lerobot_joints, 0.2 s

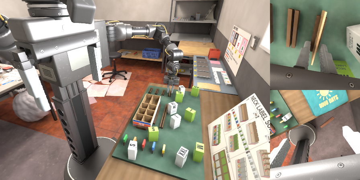R joints 148 27 -140 83 -84 50 126, 520 -362 513, 0 0 -100, 0 -100 0, 110. L joints 89 58 -122 95 -58 -3 -131, 462 466 54, 0 0 -100, 98 21 0, 20. Torso joints 799. Base. Camera 746 -505 648, -46 73 -51, 85 52 -1
{"right_j1.pos": 147.6, "right_j2.pos": 27.4, "right_j3.pos": -139.8, "right_j4.pos": 83.1, "right_j5.pos": -84.0, "right_j6.pos": 49.8, "right_j7.pos": 125.5, "right_grip.pos": 100, "left_j1.pos": 89.4, "left_j2.pos": 57.8, "left_j3.pos": -122.1, "left_j4.pos": 95.3, "left_j5.pos": -57.6, "left_j6.pos": -3.2, "left_j7.pos": -131.1, "left_grip.pos": 18, "t1.pos": 799.1, "forward.pos": 0.0, "left.pos": 0.0, "turn_left.pos": 0.0}

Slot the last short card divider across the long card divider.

{"right_j1.pos": 147.6, "right_j2.pos": 27.4, "right_j3.pos": -139.8, "right_j4.pos": 83.1, "right_j5.pos": -84.1, "right_j6.pos": 49.8, "right_j7.pos": 125.6, "right_grip.pos": 100, "left_j1.pos": 89.4, "left_j2.pos": 57.8, "left_j3.pos": -122.1, "left_j4.pos": 95.3, "left_j5.pos": -57.7, "left_j6.pos": -3.2, "left_j7.pos": -131.1, "left_grip.pos": 0, "t1.pos": 799.1, "forward.pos": 0.1, "left.pos": 0.0, "turn_left.pos": 0.0}
